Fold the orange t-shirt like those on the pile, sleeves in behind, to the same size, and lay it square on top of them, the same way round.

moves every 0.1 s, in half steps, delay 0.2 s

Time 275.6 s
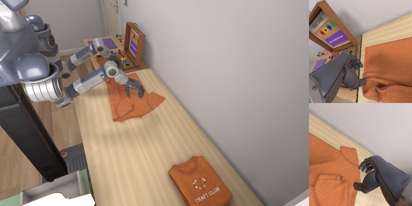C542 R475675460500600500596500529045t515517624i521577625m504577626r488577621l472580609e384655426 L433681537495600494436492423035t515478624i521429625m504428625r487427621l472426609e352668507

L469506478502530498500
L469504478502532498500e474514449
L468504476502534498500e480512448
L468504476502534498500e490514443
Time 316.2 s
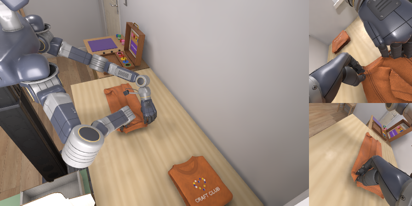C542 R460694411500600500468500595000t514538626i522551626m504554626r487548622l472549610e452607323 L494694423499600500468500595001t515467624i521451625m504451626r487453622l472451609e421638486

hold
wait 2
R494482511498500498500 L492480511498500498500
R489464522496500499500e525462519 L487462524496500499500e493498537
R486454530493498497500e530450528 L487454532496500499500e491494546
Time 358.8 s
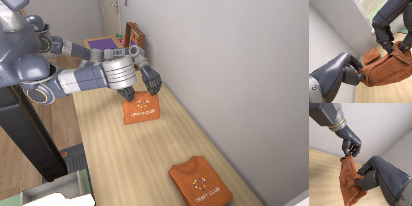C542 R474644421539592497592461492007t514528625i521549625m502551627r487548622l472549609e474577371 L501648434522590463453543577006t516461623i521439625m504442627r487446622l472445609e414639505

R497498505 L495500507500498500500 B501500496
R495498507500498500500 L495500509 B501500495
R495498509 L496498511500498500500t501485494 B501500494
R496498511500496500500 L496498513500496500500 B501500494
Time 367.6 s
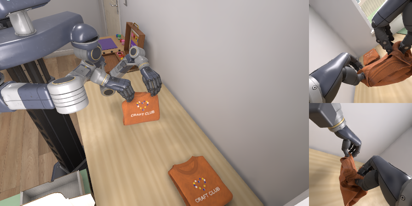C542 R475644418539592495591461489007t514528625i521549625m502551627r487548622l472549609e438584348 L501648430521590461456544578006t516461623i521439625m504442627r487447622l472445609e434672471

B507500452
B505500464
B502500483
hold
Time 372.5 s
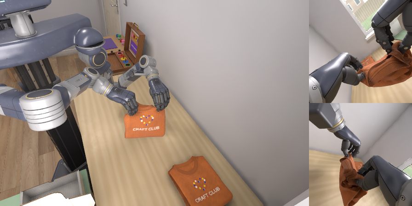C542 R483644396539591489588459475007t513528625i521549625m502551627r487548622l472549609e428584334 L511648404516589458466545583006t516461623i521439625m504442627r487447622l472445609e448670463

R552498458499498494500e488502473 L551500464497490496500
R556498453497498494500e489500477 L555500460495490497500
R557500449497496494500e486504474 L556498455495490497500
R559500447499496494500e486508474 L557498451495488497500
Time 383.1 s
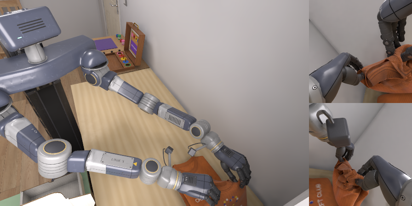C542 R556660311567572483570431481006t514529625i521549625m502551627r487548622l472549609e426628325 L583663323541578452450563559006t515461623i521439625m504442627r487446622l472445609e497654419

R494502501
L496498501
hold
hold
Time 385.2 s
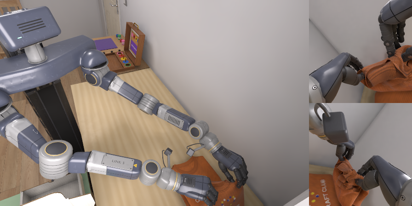C542 R555664313564575484573434482006t514529625i521549625m502551627r487548622l472549609e426626326 L582667325539579453449561561006t516461623i521439625m504442627r487446622l472445609e496657421

R485512520504496512500 L487510522507506505500
R483512525504496512500e504470514 L487508524507506505500
R481512525502496512500e503480508 L485510524507506507500
R481516523502496514500e501484508 L485512522507506507500
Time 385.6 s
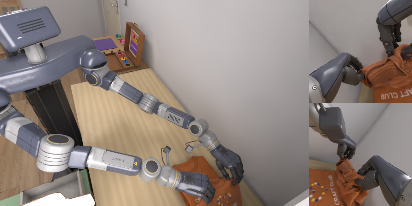C542 R553667317558580488578440484006t514529625i521549625m502551627r487548622l472549609e427619328 L580670329534583456450556566006t516461623i521439625m504442627r487446622l472445609e497658425

R481514523504494514500 L487514520509506505500m500510496
R482516527504492514500 L487512520511506504500
R483518525502492514500 L487512520511506506500
R485514520502494512500 L489510520509506507500r500501500
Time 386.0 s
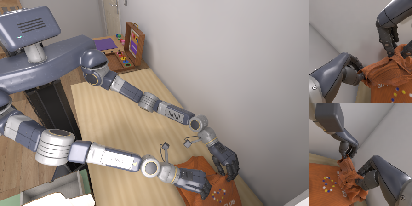C542 R551671323551586491585449486006t514529625i521549625m502550627r487547622l472549609e427618328 L577674335528587460451549572006t516461623i521439625m504442627r487446622l472445609e497659428

R485512520502494512500 L491510520509506505500t501484494
R487514520502494512500t503525492 L490510518507506505500
R488512518501494510500 L490510514507506505500
R488508516501496508500 L492508511507504503500
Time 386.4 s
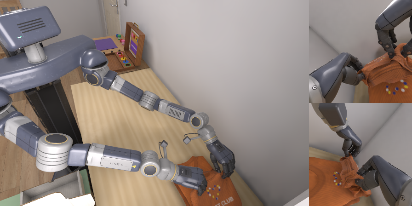C542 R548675327542591495590458490006t514528625i521549625m502550627r487547622l472549609e427622327 L575677339522591465452541578006t516462623i521440624m504442627r487447622l472445609e497659430

R488506512501498506500 L492506511505502503500l500501500
R491504509501498504500 L493504509504502501500
R493502505500498502500
L496498503
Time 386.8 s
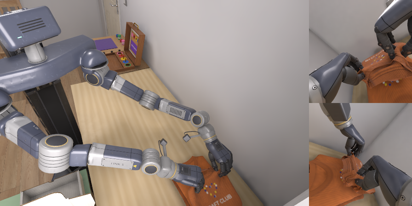C542 R547677330537593497592463492006t514529625i521549625m502550627r487547622l472549609e427623327 L573679342518593468454537581006t516462623i521440624m504443627r487447622l472446609e498659431

L496498501500500502500
hold
hold
hold
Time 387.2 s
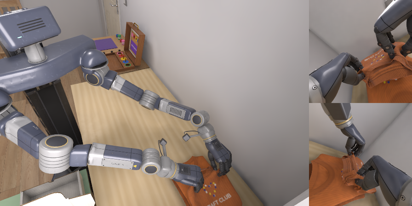C542 R546678330536593497593463492006t514529625i521549625m502550627r487547622l472549609e427623327 L573679342518593469454536581006t516462623i521440624m504443627r487447622l472446609e498658431

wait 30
R495498505500500502500 L496498503
R493500507501498504500 L495500505502502500500
R489502510501496506500 L491500509506504501500
R488502512499496506500 L490500514507504503500
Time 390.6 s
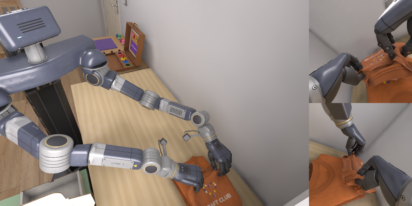C542 R546678331535594498593465493006t514529625i521549625m502550627r487547622l472549609e427623327 L573679342517594469454535582006t516462623i521440624m504443627r487447622l472446609e498658431

R488504514499496508500 L490502514507506505500
R488506518501496510500 L490504514509508505500
R488510518502496512500 L490506514511508504500
R488512516500494512500 L490508514511506504500
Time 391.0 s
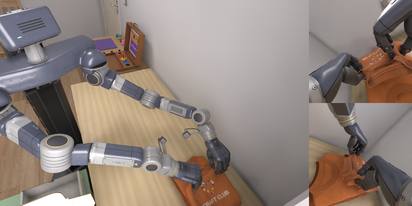C542 R545680334529596499596471496006t514529625i521549625m502550627r487547622l472549609e428624328 L571681345513596474457529586006t516462623i521440624m504443627r487447622l472446609e498657432

R490514514499494510500 L492510513511506504500
R490514512499494510500 L492512511511508504500
R492514511499496510500 L491512507508508503500
R493514509501496508500 L495510507507504503500
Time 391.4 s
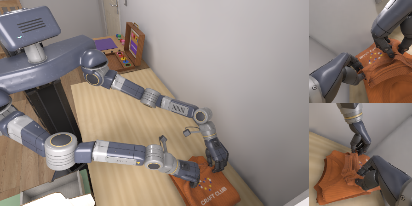C542 R543683337521598500598479500006t514529625i521549625m502550627r487547622l472549609e429626332 L570683349508598481461520590006t516462623i521440624m504443627r487447622l472446609e499655431

R493510507501496506500 L497508505506502501500
R492506503 L496506503504502501500
L496502503
hold
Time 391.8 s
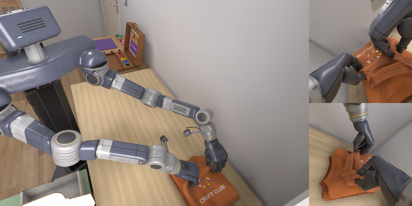C542 R543686339516599501599484502006t515529625i521549625m502550627r487547622l472549609e431629336 L569686350506599485464516592006t516462623i521440624m504443627r487447622l472446609e500654430

hold
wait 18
R494500503 L496500503502502500500
R492502503 L495500505
R491506505 L493502507504504501500
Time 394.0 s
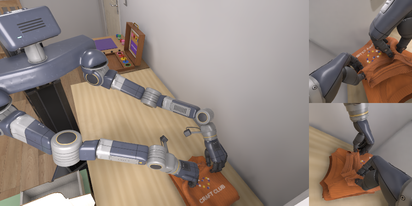C542 R543686339516599501599484502006t515529625i521549625m502550627r487547622l472549609e431629336 L569686350506599486464515592006t516462623i521440624m504443627r487447622l472446609e500653430

R491508507 L493506509504504501500
R491510509 L493510507504506501500
R491512507 L493512507506506501500
R493514505 L495514505507506503500
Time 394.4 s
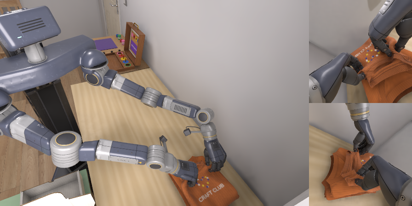C542 R542688340517599500599483502006t515529625i521549625m502550627r487547622l472549609e430629334 L568687352504599488467513594006t517462623i521440624m504443627r487447622l472446609e500653430

R492516503 L496518503507506503500
R493518505 L496518501506504501500
R495518505 L496518501506502501500
hold
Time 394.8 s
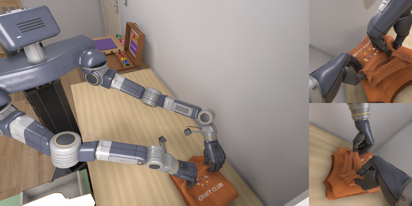C542 R542689340517598500598483502006t515529625i521549625m502550627r487547622l472549609e430630334 L568689352503600491471509595005t517462623i521440624m504443626r487447622l472446609e500651428

hold
L498516502
hold
hold
hold
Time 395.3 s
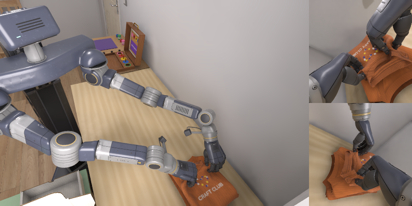C542 R542689340517598500598483502006t515529625i521549625m502550627r487547622l472549609e431630335 L568689352503600492471509595005t517462623i521440624m504444626r487447622l472446609e500650427

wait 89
R492510503 L496508503
R492502503501498504500t502516495i500496498m502500498r499507501l498506502 L497502505t500491497i500502500m500502499r500494501l499494501
R492502503t501499499i501515502m500515500r499520502l497517502 L497502505t499510501i500489502m500488500r500485501l498485502
R492502503501500504500t500485500i500528501m500527500r499532501l499529501 L495502505502500502500t498524501i500480501m500479499r500474500l500476501
R492500503501500504500t500481500i500531499m501523500r501523500l501524499 L495500505502500502500t498526500i500479500r501481499l500481500
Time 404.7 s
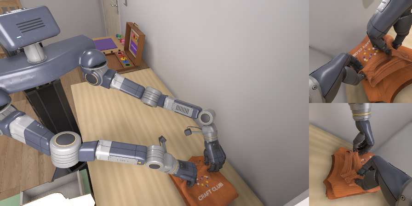C542 R542688340516599500599484502007t515529624i521550625m503552626r487551622l471553610e430630334 L568689352503600493471508595007t517463624i521439625m504442626r487444623l471443610e501650427

R494496503t500481500i499525495m502517498r502510498 Li500482500m500481499l501490499
R494494501500500502500t500492500i500513497m502515497r501507498l502509498 L496498501502500500500t500507500i500487500m501486499r500493499l501492498
Rt500499500i500502500 L494496501m501489499
R492496501500500502500t500502500m500502500 L494496503502500500500l501496499
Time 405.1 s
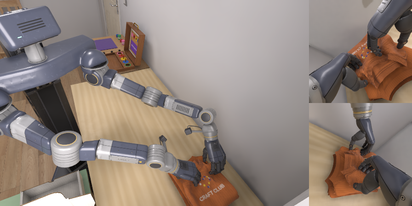C542 R541689341514599501599486502056t515510624i521583624m504579625r487577622l471580610e431629335 L568689353502600494471506596055t514488624i521417625m504419625r488422622l471421611e501650428

R492496499t500502500i500497501m499496501 L495498505t500499500i500499499m500499500
R494494499500500502500 Lt500493500i500501500r500501500
L496498503t501487499i500506501m499504501r500501500
R492498503498500502500 L494496503502500502500t501481497i500510500m500505500
